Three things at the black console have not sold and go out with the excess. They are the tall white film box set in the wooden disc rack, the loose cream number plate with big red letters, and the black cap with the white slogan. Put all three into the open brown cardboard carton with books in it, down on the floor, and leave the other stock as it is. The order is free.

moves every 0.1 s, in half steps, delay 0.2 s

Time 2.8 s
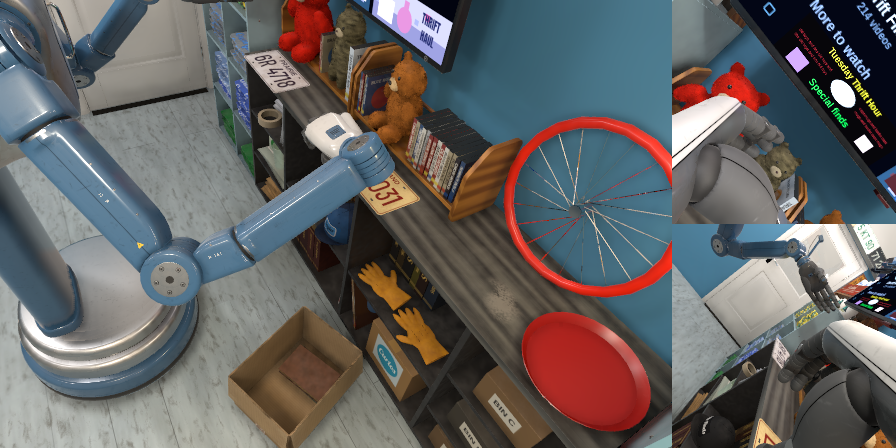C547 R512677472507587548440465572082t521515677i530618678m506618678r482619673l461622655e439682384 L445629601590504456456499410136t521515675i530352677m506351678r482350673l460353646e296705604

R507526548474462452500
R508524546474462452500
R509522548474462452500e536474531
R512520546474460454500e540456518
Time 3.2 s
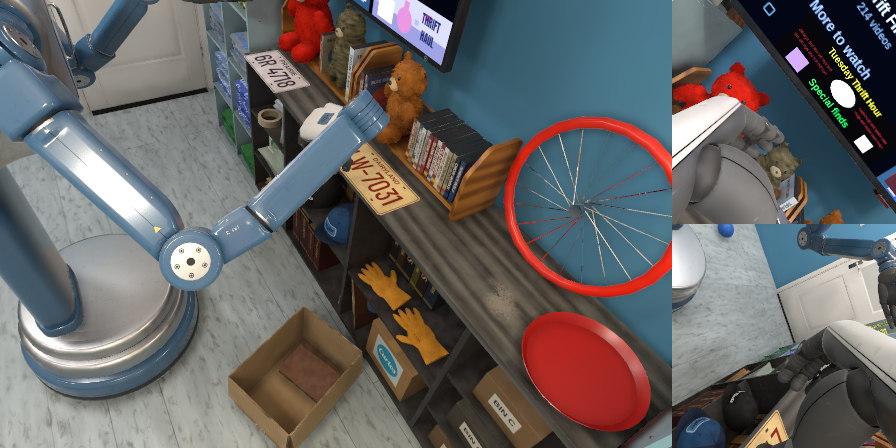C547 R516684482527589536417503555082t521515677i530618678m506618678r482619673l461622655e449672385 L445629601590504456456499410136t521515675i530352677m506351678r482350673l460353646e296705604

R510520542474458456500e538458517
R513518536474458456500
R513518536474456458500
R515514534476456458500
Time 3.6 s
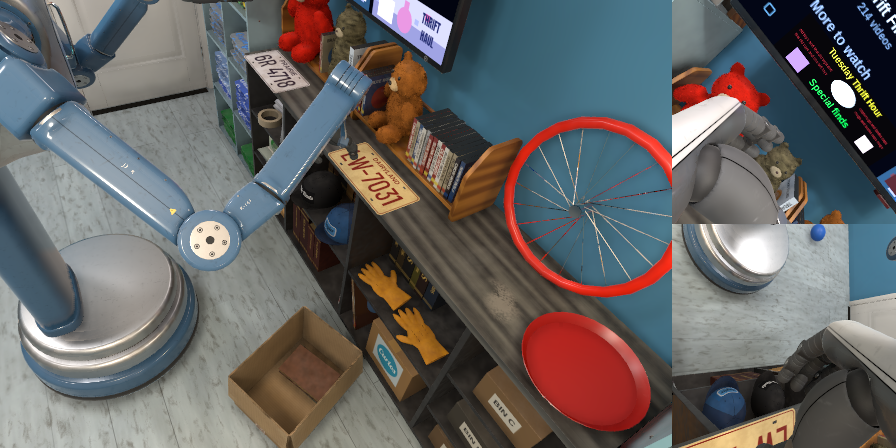C547 R519688490544585530412536530082t521515677i530618678m506618678r482619673l461622655e456665389 L445629602590504456456499410136t521515675i530352677m506351678r482350673l460353646e296704604

R516512532475454460500
R516508527477456464500
R515506522480460471500
R512504518485468478500
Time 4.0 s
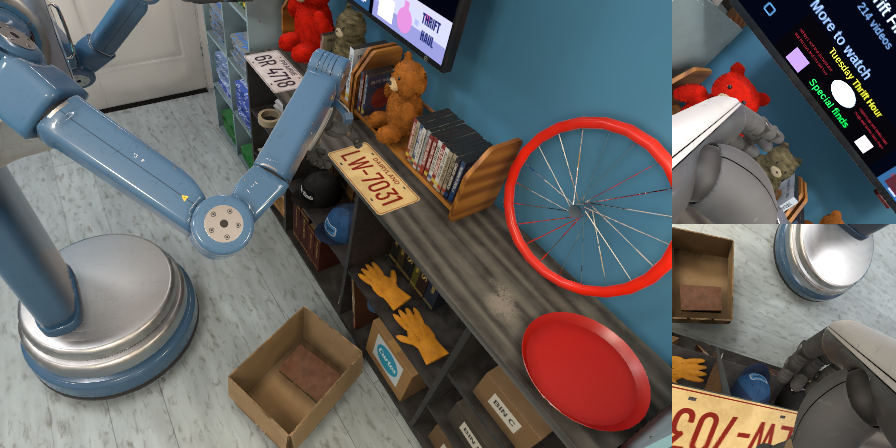C547 R524691497559574532423564493082t521515677i530618678m506618678r482619673l461622655e461662394 L445629602590504456456499410136t521515675i530352677m506351678r482350673l460353646e296705604

R509504511488476482500
R505500507493486489500
R500498502497494495500
hold
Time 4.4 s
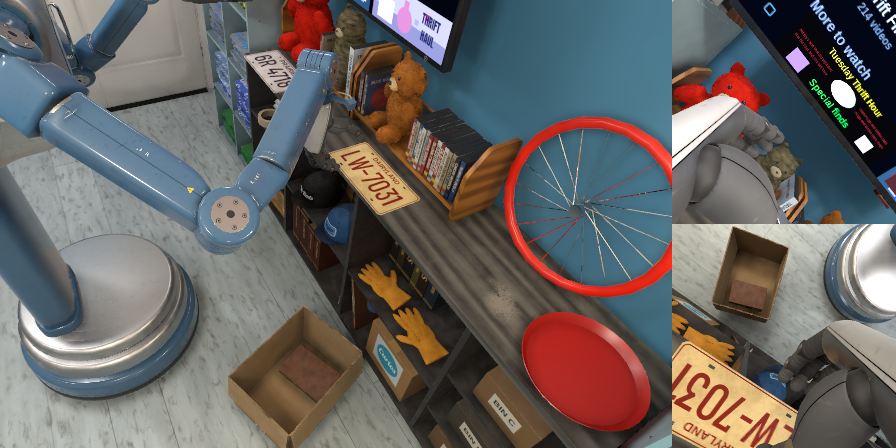C547 R527692501563568538440574468082t521515677i530618678m506618678r482619673l461622655e463659397 L445629602590504456456499410136t521515675i530352677m506351678r482350673l460353646e296704604

hold
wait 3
R496496497
hold
hold
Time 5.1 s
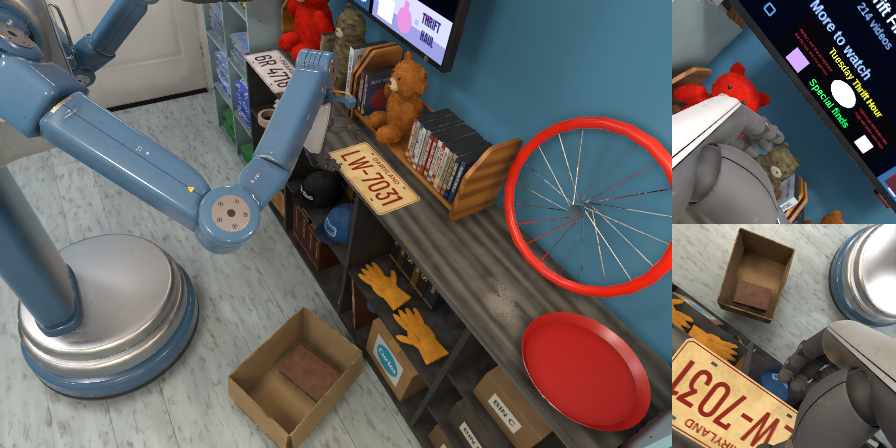C547 R527692502563567538443574465082t521515677i530618678m506618678r482619673l461622655e463659397 L445629602590504456456499410136t521515675i530352677m506351678r482350673l460353646e296704604

hold
R506520501500502502500
R514544504497502504500
R520566505497502506500
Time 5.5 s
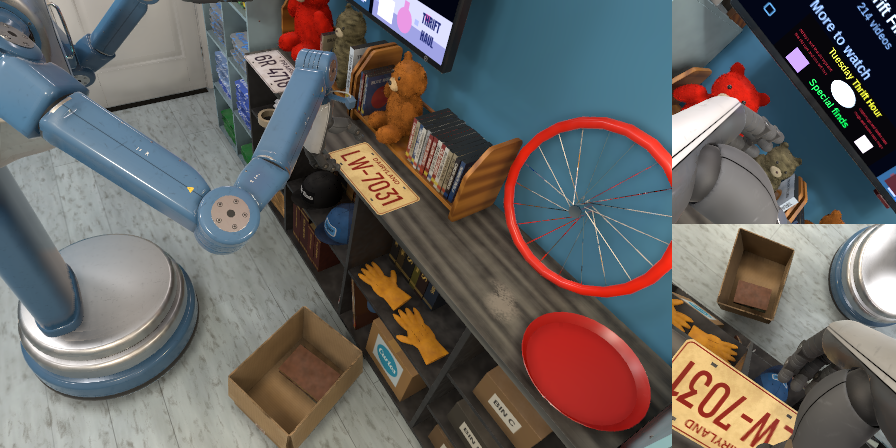C547 R527692501563567538443574465082t521515677i530618678m506618678r482619673l461622655e463659396 L445629602590504456456499410136t521515675i530352677m506351678r482350673l460353646e296704604

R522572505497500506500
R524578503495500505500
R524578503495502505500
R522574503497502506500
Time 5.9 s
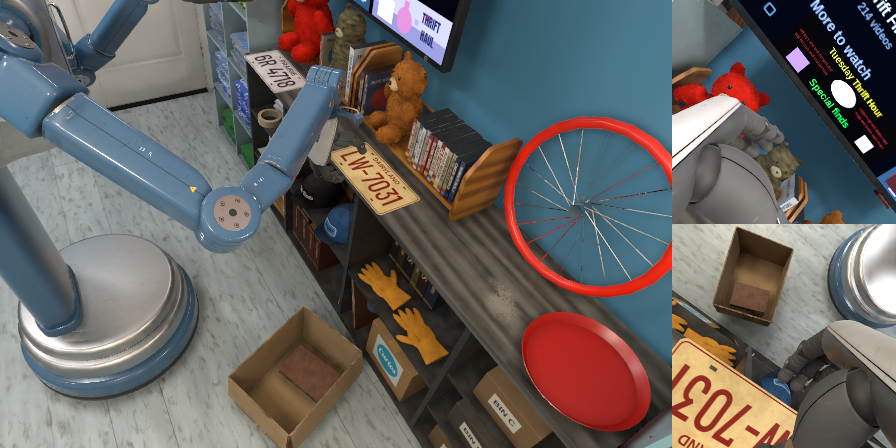C547 R532707502561571536439571464082t521515677i530618678m506618678r482619673l461622655e463662400 L445629602590504456456499410136t521515675i530352677m506351678r482350673l460353646e296704604

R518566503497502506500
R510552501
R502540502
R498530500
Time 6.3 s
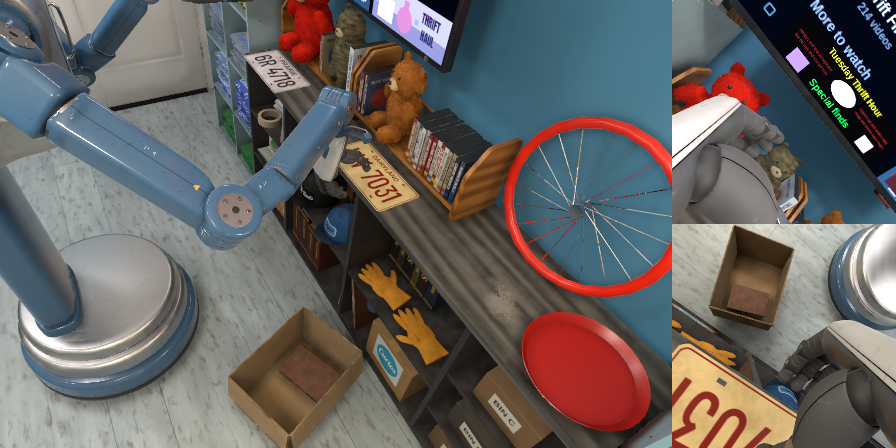C547 R536722503558574533435567463082t521515677i530618678m506618678r482619673l461622655e462665405 L445629602590504456456499410136t521515675i530352677m506351678r482350673l460353646e296704604

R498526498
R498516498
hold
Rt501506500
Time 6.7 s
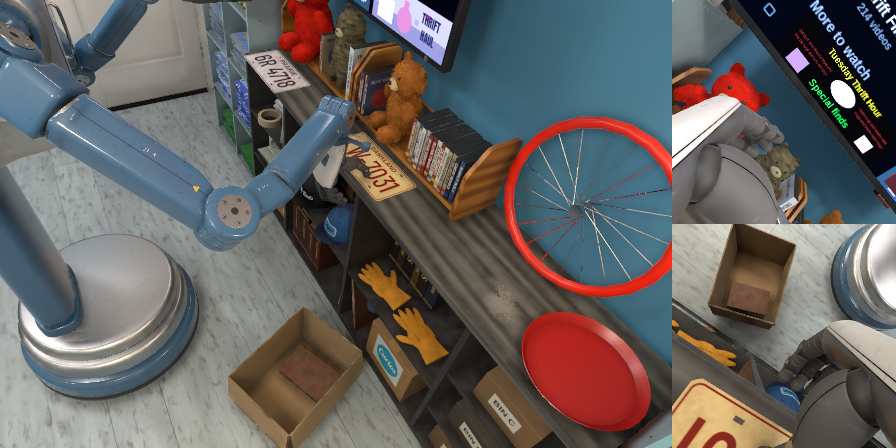C547 R537728503559574533436568463086t521511676i530618678m506618678r482619673l461622655e461668406 L444628602590504456456499410136t521515675i530352677m506351678r482350673l460353646e296704604

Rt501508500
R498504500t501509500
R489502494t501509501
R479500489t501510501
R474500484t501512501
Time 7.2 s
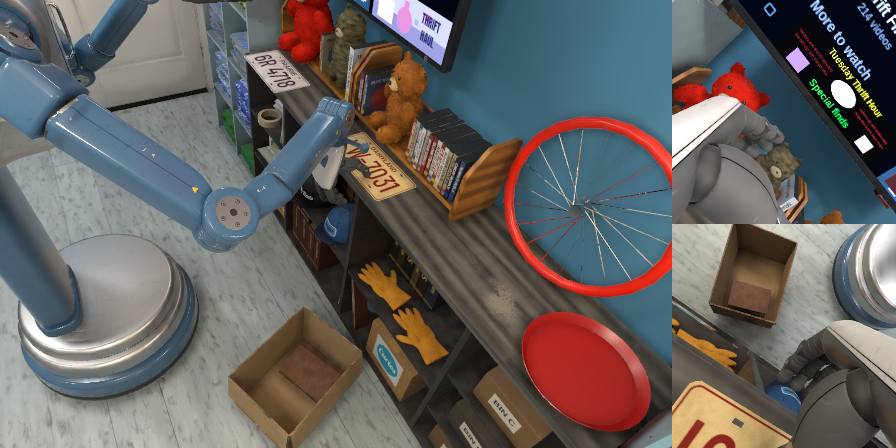C547 R536728503559573534437568464087t521510676i530618678m506618678r482619673l461622655e460668405 L445629602590504456456499410136t521515675i530352677m506351678r482350673l460353646e296704604

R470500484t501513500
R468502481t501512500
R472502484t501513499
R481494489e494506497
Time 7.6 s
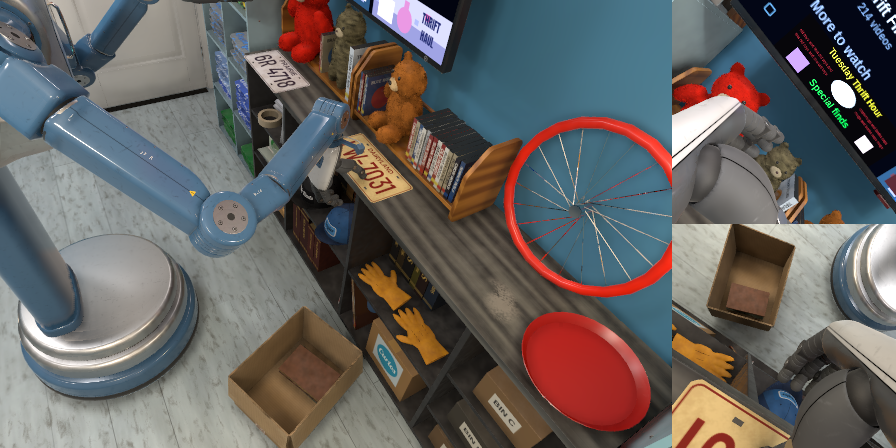C547 R533728501559573534436568464086t521511677i530618678m506618678r482619673l461622655e459668401 L445629602590504456456499410136t521515675i530352677m506351678r482350673l460353646e296704604

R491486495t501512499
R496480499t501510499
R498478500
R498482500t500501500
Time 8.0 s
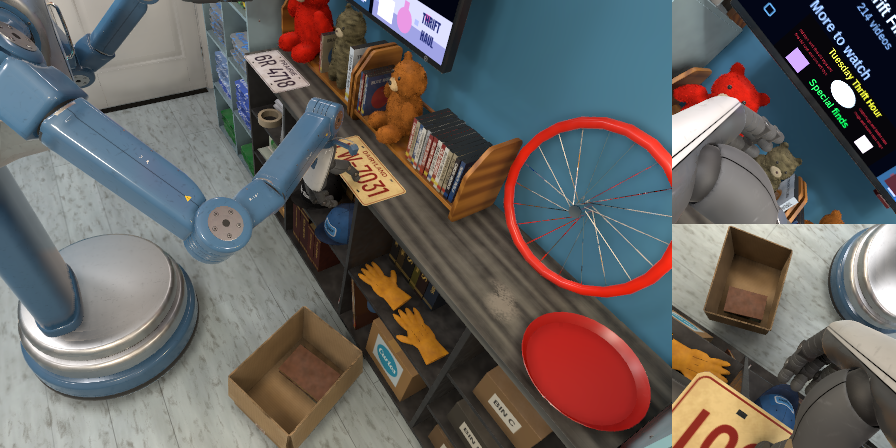C547 R529726499559574534436568463078t522519676i530618678m506618678r482619673l461622655e458668398 L445629602590504456456499410136t521515675i530352677m506351678r482350673l460353646e296704604

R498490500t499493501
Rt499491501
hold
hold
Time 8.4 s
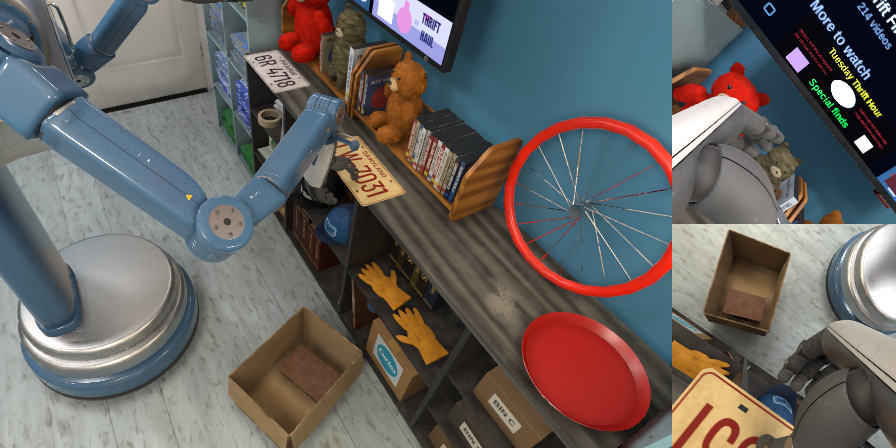C547 R529724498558574533436567463074t522522676i530618678m506618678r482619673l461622655e459667398 L445629602590504456456499410136t521515675i530352677m506351678r482350673l460353646e296704604

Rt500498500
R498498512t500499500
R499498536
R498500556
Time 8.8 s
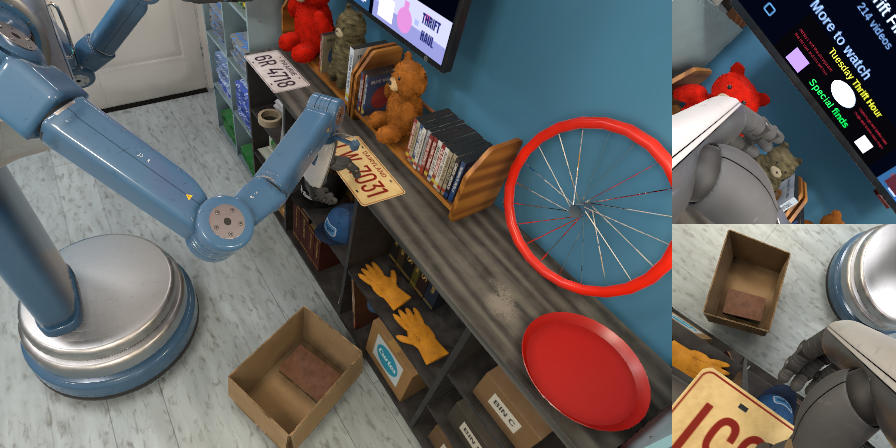C547 R529724499558574533436567463081t521515677i530618678m506618678r482619673l461622655e459667399 L445629602590504456456499410136t521515675i530352677m506351678r482350673l460353646e296704604

R497504562
R495514548
R496522526
R494522503
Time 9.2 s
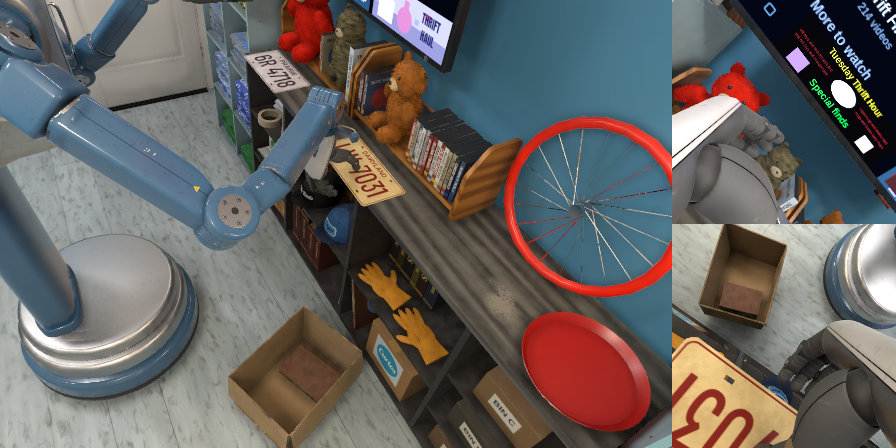C547 R529725510558574533435567463082t521515677i530618678m506618678r482619673l461622655e460669407 L445629602590504456456499410136t521515675i530352677m506351678r482350673l460353646e296704604

R483512492
R476506486
R472502484t500506500
R478496487t500507500
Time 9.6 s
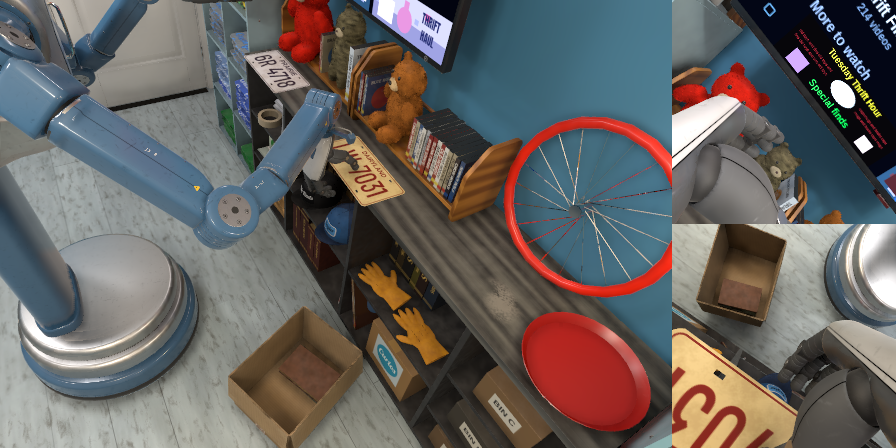C547 R527728511559574533436568463087t521510677i530618678m506618678r482619673l461622655e460671409 L445629602590504456456499410136t521515675i530352677m506351678r482350673l460353646e296704604

R487488490t500508500
R494480497t500508500
R498474498t500506500
R498478500t500501500
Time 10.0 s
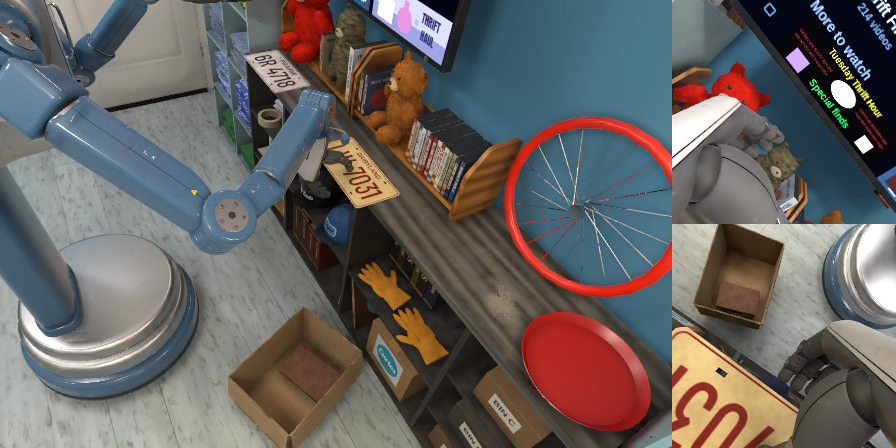C547 R524727509559574533436567463082t521515677i530618678m506618678r482619673l461622655e459671406 L445629602590504456456499410136t521515675i530352677m506351678r482350673l460353646e296704604

Rt500498500
R498496500t500497500
Rt500497500
hold
R496498499503500494500t500504500i500497500m500496500r500497500l500496500
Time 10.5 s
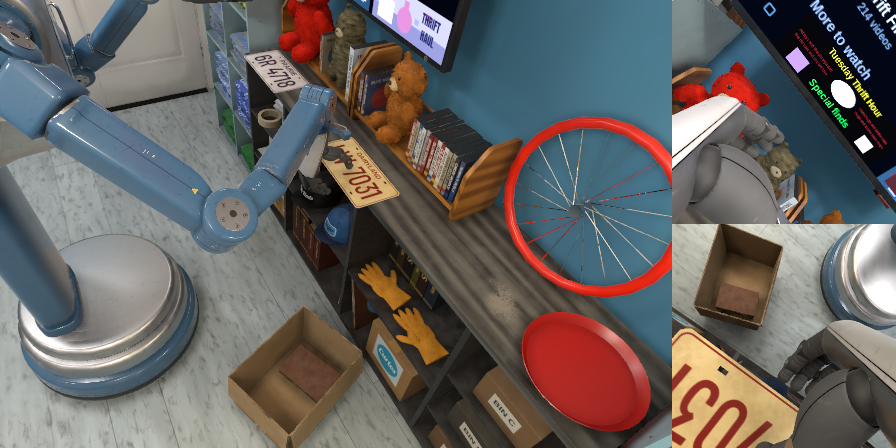C547 R523724509558574533436567463080t521517677i530618678m506618678r482619673l461622655e460670406 L445629602590504456456499410136t521515675i530352677m506351678r482350673l460353646e296704604

R494496499508502487500t500505500i500495500m500495500r500495500l500494500
R490496497511504477500t500505500m500495500r500495500l500494500
R490494497514506472500t500504500i500495500m500495500r500495500l500494500
R488498498517504468500t500504500i500495500m500495500r500495500l500494500
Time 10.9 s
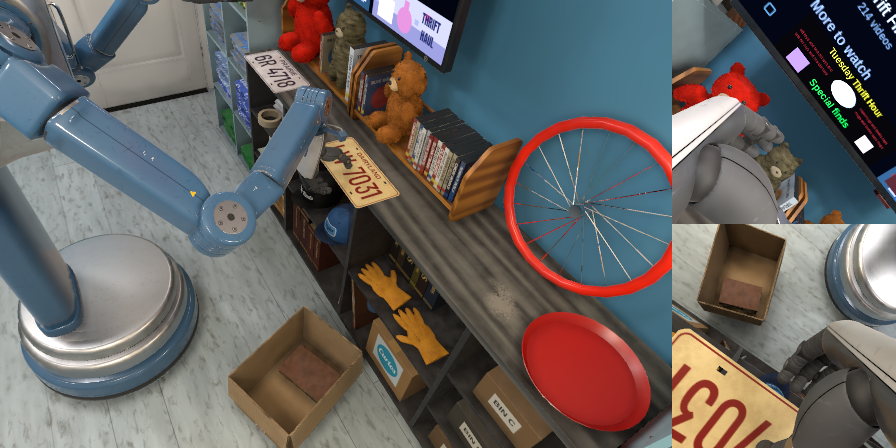C547 R523723509561571534438570465075t521518677i530615678m506615678r482616673l461618655e459670404 L445629602590504456456499410136t521515675i530352677m506351678r482350673l460353646e296704604

R492498499519504466500t500504500i500495500m500495500r500495500l500494500
R494500499519502466500t500504500i500494500m500495500r500495500l500494500
R498500500517502466500t500504500i500494500m500495500r500495500l500494500e463526464
R500502502517500468500t500504500i500494500m500495500r500495500l500494500
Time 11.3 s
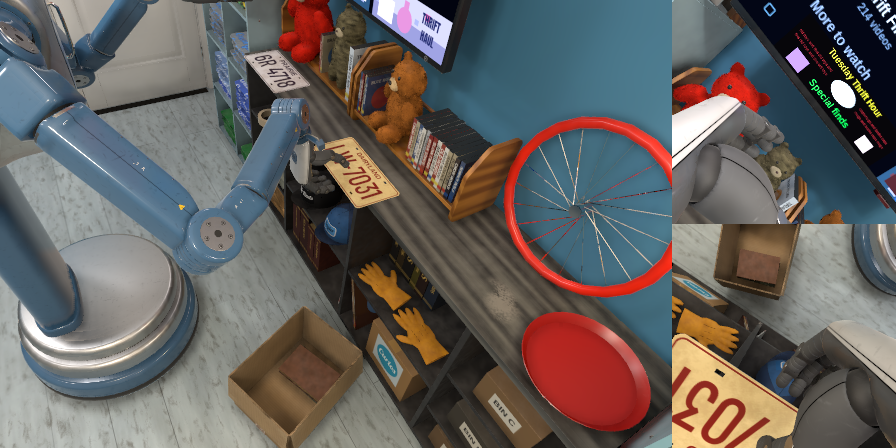C547 R523722509576553539453585476064t522523677i530609678m506608678r482610673l461610655e453673395 L445629602590504456456499410136t521515675i530352677m506351678r482350673l460353646e296704604

R500502502514498472500t500504500i500494500m500495500r500495500l500495500
R500500500511498479500t500504500i500494500m500495500r500495500l500495500
Rt500504500i500494500m500495500r500495500l500495500
Rt500505500i500494500m500495500r500495500l500495500
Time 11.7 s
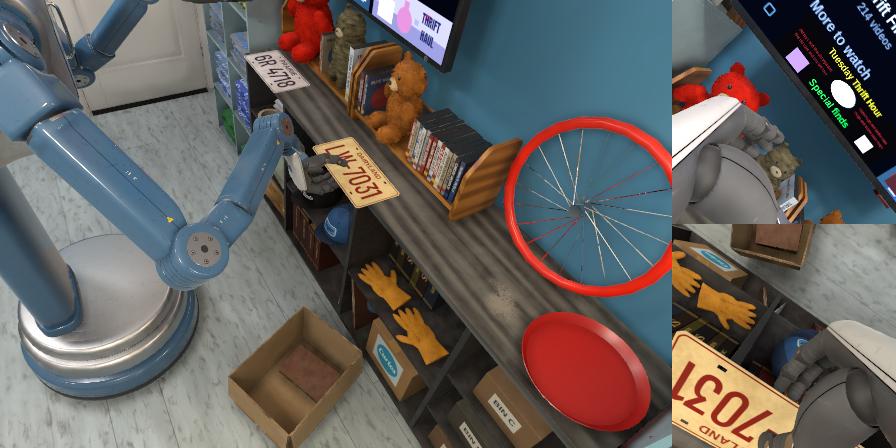C547 R524721510586529543475596487051t522528677i530600678m506601678r482603673l461602655e447677388 L445629602590504456456499410136t521515675i530352677m506351678r482350673l460353646e296704605

Rt500505500i500494500m500495500r500495500l500495500
R498498500t500505500i500494500m500495500r500495500l500495500
Rt500505500i500494500m500495500r500495500l500495500
Rt499505500i500494500m500495500r500495500l500495500
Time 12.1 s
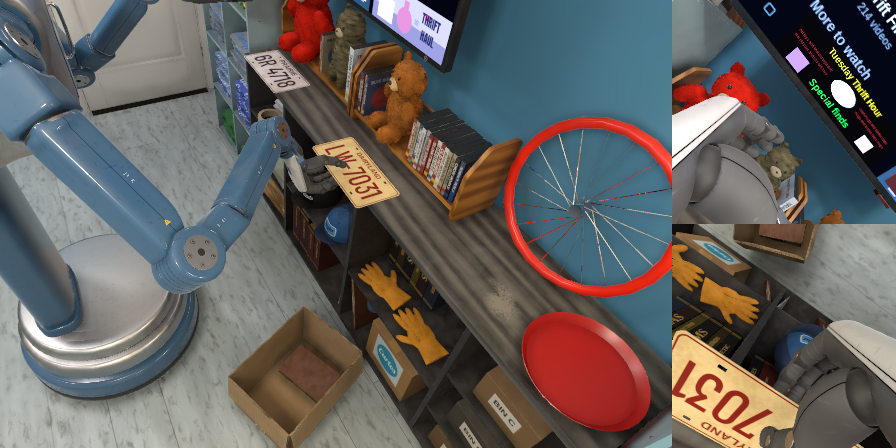C547 R524721510586526544477597489038t522534677i530592678m506595678r482596673l461595655e445678386 L445629602590504456456499410136t521515675i530352677m506351678r482350673l460353646e296704604

Rt499505500i500493500m500495500r500495500l500495500
Rt500505500i500493500m500495500r500495500l500495500
Rt500506500i500493500m500495500r500495500l501495500
Rt500506500i500493500m500495500r500495500l501495500
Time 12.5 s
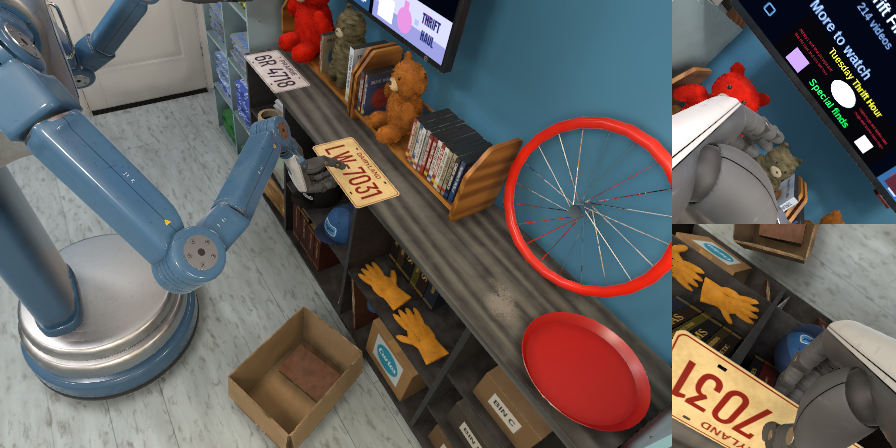C547 R524721510586526544477597489026t521540677i530585679m506589678r482591673l460589655e445678386 L445629602590504456456499410136t521515675i530352677m506351678r482350673l460353646e296704604

Rt500506500i500493500m500495500r500495500l500495500
Rt500506500i500494499m500495500r500495500l500495500
Rt500506500i500498499m500495500r500495500l500495500
Rt500506500m500495500r500495500l500496500
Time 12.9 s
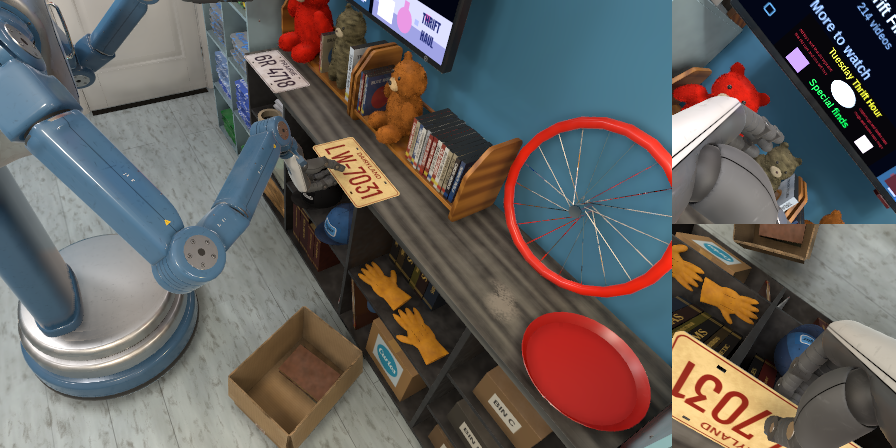C547 R524721510586526544477597489012t521547677i530577679m506582678r482584673l461583655e445678386 L445629602590504456456499410136t521515675i530352677m506351678r482350673l460353646e296704604

Rt500506500m500495500r500495500l500497500
Rt500506500m500496500r500495500l501500500
Rt500506498i500497499m500499499r500494500l501499500
Rt501515494i499492497m500498498r500494500
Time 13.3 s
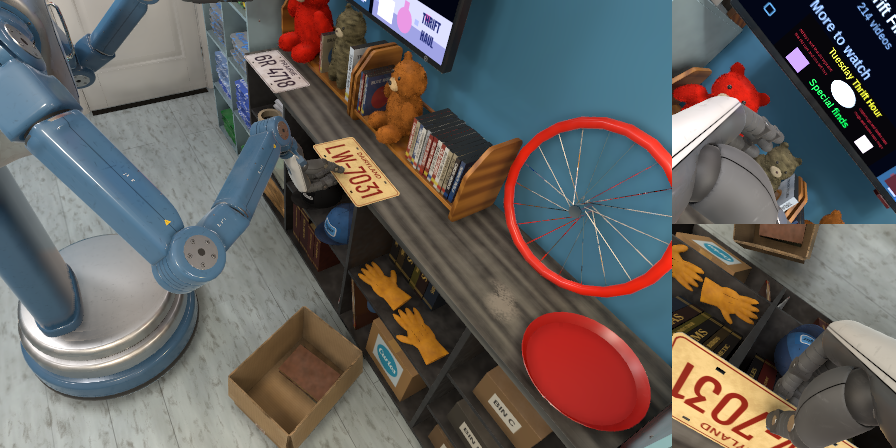C547 R524721510586526544477597489000t521554677i530575678m506575678r482577673l460578655e445678386 L445629602590504456456499410136t521515675i530352677m506351678r482350673l460353646e296704604

Rt502524490i499487495m500495497r500496498l500498499
Rt503526489i499487495m500494497r501494497l500498499
Rt503526490i499486495l500498499
Rr501495498
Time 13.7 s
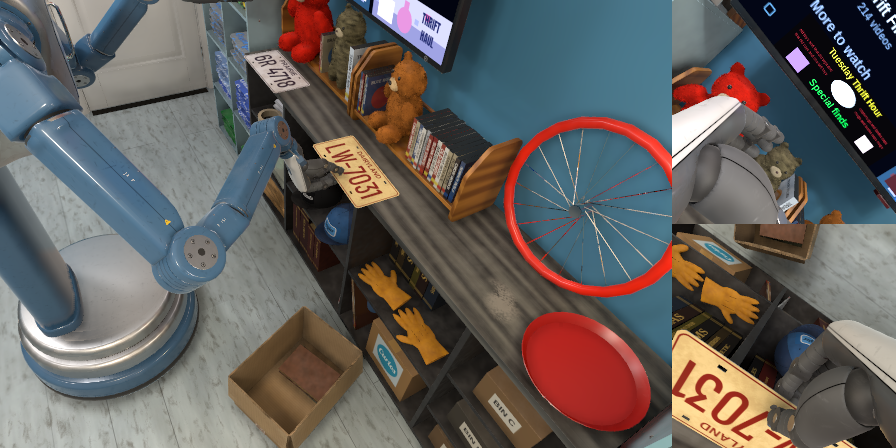C547 R524721510586526544477597488000t521556676i530573678m506574677r482574673l461578655e445678387 L445629602590504456456499410136t521515675i530352677m506351678r482350673l460353646e296704604

hold
hold
R496476497
R491452495
R487432492
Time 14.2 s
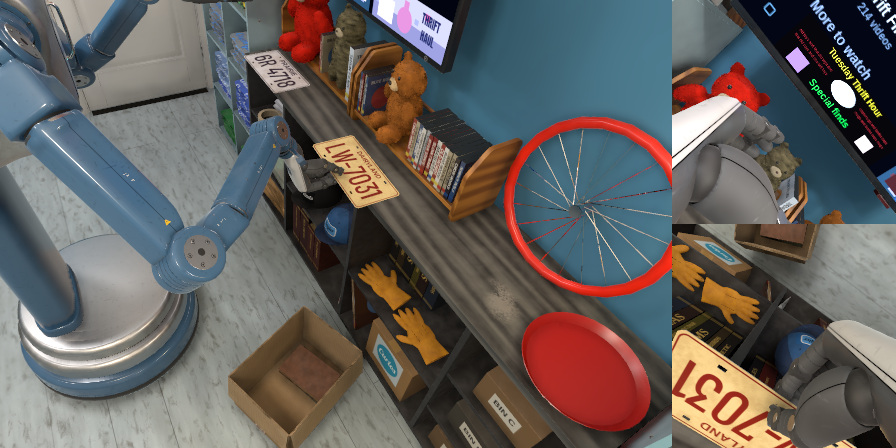C547 R524721510586526544477597488000t522556676i530573678m506574677r482574673l461578655e445678387 L445629602590504456456499410136t521515675i530352677m506351678r482350673l460353646e296704604

R481428489502502500500
R471426474504508499500
R458436456508516499500
R442454437512522502500t502525490i499485494
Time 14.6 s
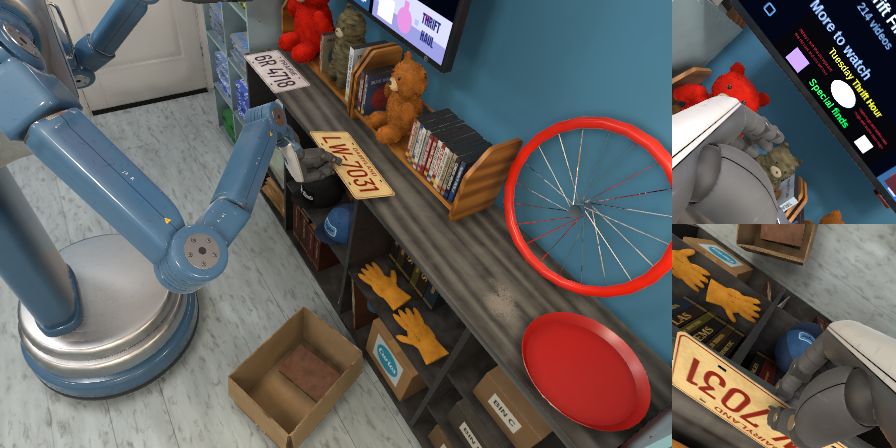C547 R521708507586526543477597489000t522557676i530573678m506573677r482571672l461576654e447674384 L445629602590504456456499410136t521515675i530352677m506351678r482350673l460353646e296704604

R436470426516528502500e463498444
R431484418516530502500e456498441
R433494416514532504500e456496441
R440504413513532506500
